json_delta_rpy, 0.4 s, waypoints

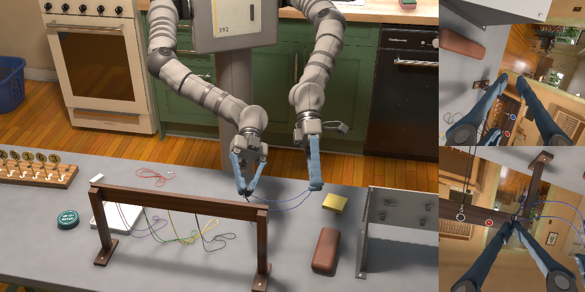R 863 -143 1024, 94 -28 -21, 18 90 -40, 1. L 902 32 1042, 85 -15 -50, 49 -8 87, 19. Camera 1907 -356 1965, -79 12 -60, 18 98 -5

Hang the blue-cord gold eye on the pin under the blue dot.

{"right": {"position": {"x": 31.5, "y": -15.1, "z": 1.1}, "rotation": {"roll": -20.2, "pitch": 4.5, "yaw": 4.0}, "grip": 0.00}, "left": {"position": {"x": 0.3, "y": 1.0, "z": -1.3}, "rotation": {"roll": 0.1, "pitch": 0.1, "yaw": 0.0}}}
